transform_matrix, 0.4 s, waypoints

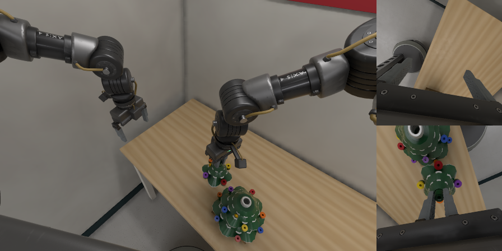R 444 -36 289, 0 0 -100, -70 72 0, 18. L 501 300 337, 0 0 -100, 94 -34 0, 110. Base. Camera 128 16 814, 66 13 -74, 19 -98 0
right matrix: -0.716 -0.698 0.003 0.444 -0.698 0.716 0.000 -0.036 -0.002 -0.002 -1.000 0.289; gripper: 0.018
left matrix: 0.343 0.939 0.000 0.501 0.939 -0.343 -0.003 0.300 -0.003 0.001 -1.000 0.337; gripper: 0.110
base: 0.000 0.000 0.000

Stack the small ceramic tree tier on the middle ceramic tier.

right matrix: -0.356 -0.935 0.004 0.422 -0.935 0.356 0.003 -0.071 -0.004 -0.003 -1.000 0.325; gripper: 0.008
left matrix: 0.343 0.940 0.000 0.501 0.940 -0.343 -0.002 0.300 -0.002 0.001 -1.000 0.337
